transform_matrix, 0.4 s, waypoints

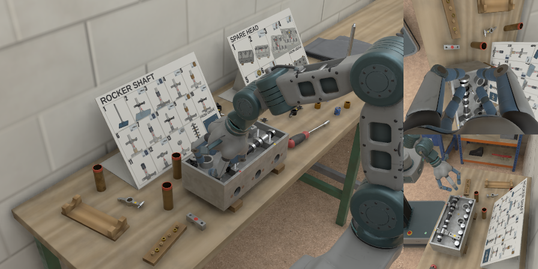R 441 -249 191, 44 -14 -89, 42 -84 34, 41, tips 0 -30 157, 31 0 157, 0 30 157, -30 0 157. Base. Camera 34 570 908, 39 -72 -57, -89 -46 -1
matrix: 0.794 0.415 0.444 0.441 0.519 -0.844 -0.139 -0.249 0.317 0.341 -0.885 0.191; gripper: 0.041; thumb: 0.000 -0.030 0.157; index: 0.031 0.000 0.157; middle: 0.000 0.030 0.157; ring: -0.030 0.000 0.157
base: 0.000 0.000 0.000

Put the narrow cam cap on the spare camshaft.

matrix: 0.718 0.337 0.610 0.449 0.536 -0.826 -0.174 -0.191 0.445 0.452 -0.773 0.114
